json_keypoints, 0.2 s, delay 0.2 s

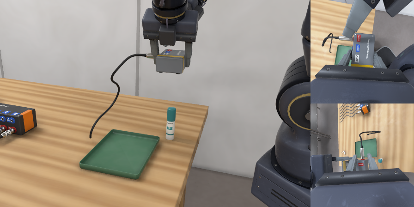R 424 293 1092, 6 58 -81, 69 -61 -39, 32. L 352 310 1054, 39 -34 -86, -66 -75 0, 63. Camera -201 662 1182, 82 -46 -34, -48 -88 4
{"right": {"points": [416.8, 223.6, 1190.0, 405.8, 309.1, 1102.6, 441.6, 277.2, 1082.4]}, "left": {"points": [305.6, 351.1, 1157.0, 325.2, 278.9, 1054.5, 379.5, 341.4, 1054.3]}}

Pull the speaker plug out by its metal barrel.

{"right": {"points": [420.4, 240.9, 1168.4, 407.5, 326.5, 1081.3, 443.3, 295.0, 1060.5]}, "left": {"points": [305.3, 351.2, 1157.6, 328.4, 282.7, 1055.1, 376.1, 337.7, 1055.0]}}
